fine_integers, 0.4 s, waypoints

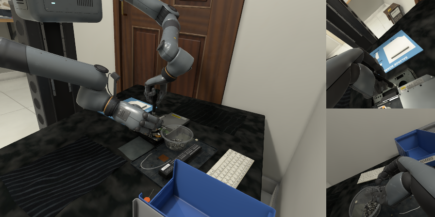R 546 -8 635, 30 81 -50, 94 -34 1, 9, tips 17 29 123, 25 64 125, 6 44 75, -13 40 67. L 415 156 617, -2 -2 -100, 99 10 -3, 8, tips 16 -34 123, 25 -58 124, 6 -59 124, -14 -43 56. Base. Camera 883 -468 960, -50 74 -44, 81 59 7
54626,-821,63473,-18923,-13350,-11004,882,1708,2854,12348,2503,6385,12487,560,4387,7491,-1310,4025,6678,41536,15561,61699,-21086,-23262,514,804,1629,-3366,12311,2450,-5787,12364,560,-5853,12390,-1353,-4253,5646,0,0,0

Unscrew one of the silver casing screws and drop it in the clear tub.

54598,-773,63492,-18847,-13291,-11064,826,1701,2880,12344,2524,6476,12519,560,4328,7451,-1303,4010,6663,41350,15491,61376,-25346,-18675,233,0,2231,-7041,10519,2248,-3770,11375,560,-4013,11309,-1340,-4239,5664,2,5,-1
